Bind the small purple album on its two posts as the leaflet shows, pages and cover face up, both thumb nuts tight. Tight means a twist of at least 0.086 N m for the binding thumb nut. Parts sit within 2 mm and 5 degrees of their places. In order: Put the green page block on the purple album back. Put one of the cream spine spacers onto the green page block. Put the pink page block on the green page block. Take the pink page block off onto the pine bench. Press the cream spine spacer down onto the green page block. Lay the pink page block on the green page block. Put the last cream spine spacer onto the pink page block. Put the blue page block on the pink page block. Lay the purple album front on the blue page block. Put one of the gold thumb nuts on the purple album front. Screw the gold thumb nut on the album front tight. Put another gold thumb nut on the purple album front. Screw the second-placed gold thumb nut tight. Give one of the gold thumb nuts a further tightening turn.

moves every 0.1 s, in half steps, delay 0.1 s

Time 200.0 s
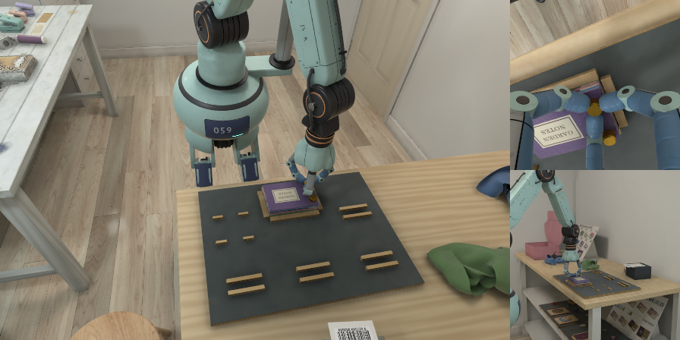C546 R537643378500600500578500437012t500486632i512506632m488507632e506509418

hold
Rt500508495
R500498500500510500500
R500498500500524500500
R500500500500542500500
R500500500500560500500
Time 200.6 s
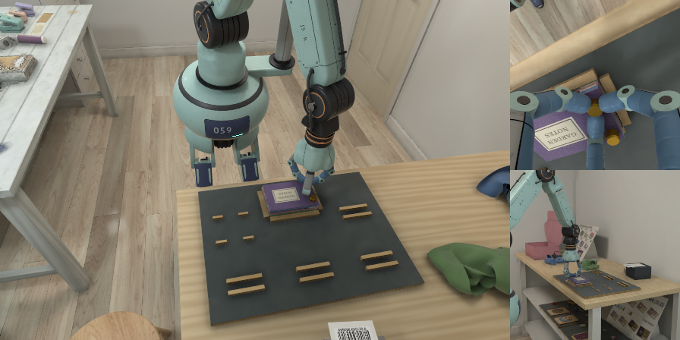C546 R537643378500600500569500428011t500486632i512506632m489508632e506509418

R500500500500568500500
R500498500500570500500i487497491m510490491
R500498500500564500500
R500500500500552500500i485498491m509487491
R500500500501532502500t500510494i483497489m510486489
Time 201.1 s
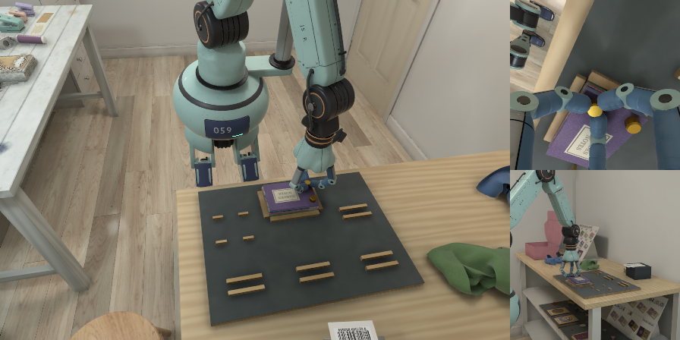C546 R537643378500600500516500401012t500486632i514504632m490510632e506509418

R500498500501514502500t500511492i481497487m512484487
Rt500512492i480497486m512484486
R500500500500500500500m512483486
hold
hold
